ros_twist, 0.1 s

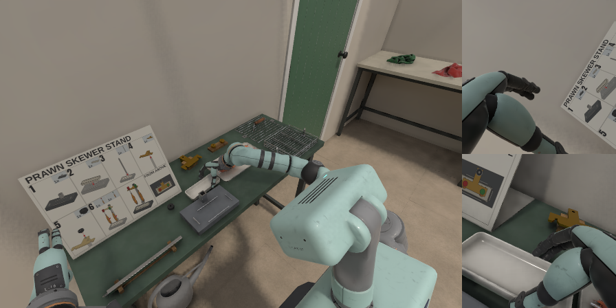R 711 -83 28, -3 47 -88, 100 9 1, 55, tips 13 0 105, 20 67 105, 5 67 105. L 492 389 302, 74 11 -66, -67 19 -72, 81, tips 13 10 103, 20 -89 104, 5 -89 105. Base. Camera 110 266 727, 60 -49 -63, -64 -77 -2

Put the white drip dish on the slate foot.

right_twist: {linear: {x: -0.002, y: 0.007, z: 0.097}, angular: {x: 0.00, y: 0.00, z: 0.00}}
right_gripper: {position: 0.040}
right_thumb: {thumb_x: 0.000, thumb_y: 0.000, thumb_z: 0.000}
right_index: {index_x: 0.000, index_y: 0.000, index_z: 0.000}
right_middle: {middle_x: 0.000, middle_y: 0.000, middle_z: 0.000}
left_twist: {linear: {x: 0.000, y: 0.000, z: 0.000}, angular: {x: 0.00, y: 0.00, z: 0.00}}
left_gripper: {position: 0.081}
left_thumb: {thumb_x: 0.000, thumb_y: 0.000, thumb_z: 0.000}
left_index: {index_x: 0.000, index_y: 0.000, index_z: 0.000}
left_middle: {middle_x: 0.000, middle_y: 0.000, middle_z: 0.000}
cmd_vel: {linear: {x: 0.000, y: 0.000}, angular: {z: 0.00}}
